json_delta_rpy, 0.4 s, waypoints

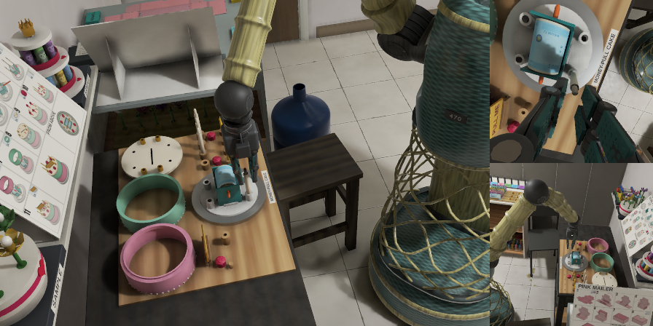R 659 -334 140, -1 0 -100, -76 65 1, 22. Camera 1337 366 1104, -50 -52 -69, -64 76 -11

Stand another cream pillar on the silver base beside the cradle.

{"arm": {"position": {"x": -3.4, "y": -11.5, "z": 26.6}, "rotation": {"roll": 0.0, "pitch": -0.1, "yaw": 0.0}}}
